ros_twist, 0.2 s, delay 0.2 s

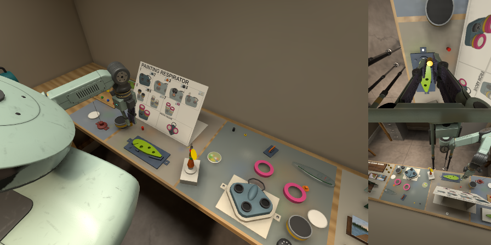R 604 168 960, 1 1 -100, 97 -26 0, 14. Base. Camera 77 -315 1568, 68 27 -68, 38 -93 1

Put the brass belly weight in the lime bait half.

twist: {linear: {x: -0.087, y: -0.122, z: -0.120}, angular: {x: 0.00, y: 0.00, z: 0.00}}
gripper: {position: 0.008}
cmd_vel: {linear: {x: 0.000, y: 0.000}, angular: {z: 0.00}}
